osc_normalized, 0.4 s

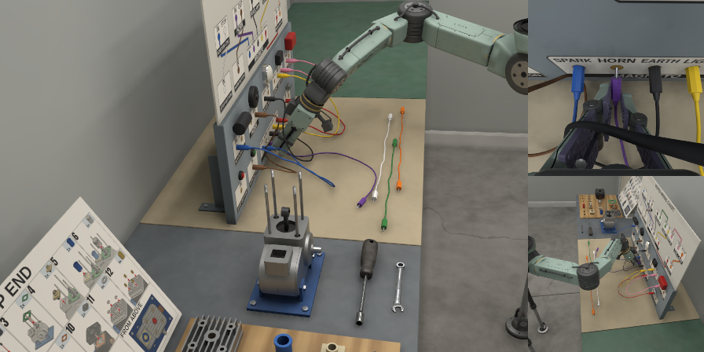R 859 108 42, 56 0 -83, -1 -100 0, 11. Base. Camera 513 1501 812, 24 -82 -52, -97 -23 -8

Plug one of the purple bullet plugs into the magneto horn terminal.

[-0.017, -0.003, 0.045, 0.002, -0.109, 0.014, 1.00, 0.000, 0.000, 0.000]
